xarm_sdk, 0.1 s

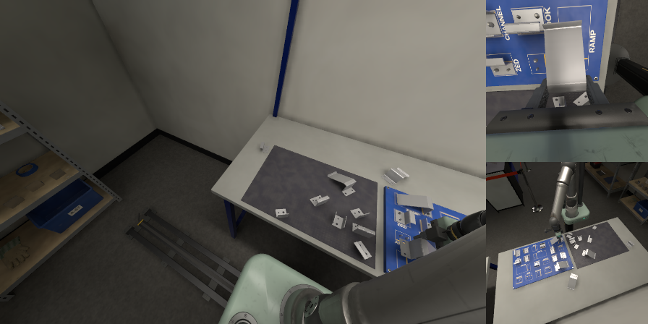R 364 -248 100, 0 0 -100, -100 -2 0, 57. Base. Camera 0 186 661, 56 30 -77, 47 -88 0
arm.set_servo_cartesian([364.2, -248.5, 100.3, 179.8, 0.3, -88.9])
arm.set_gripper_position(444)
base.move(0.0, 0.0, 0.0)

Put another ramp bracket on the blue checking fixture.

arm.set_servo_cartesian([346.4, -270.4, 84.3, 180.1, -0.2, -90.4])
arm.set_gripper_position(358)
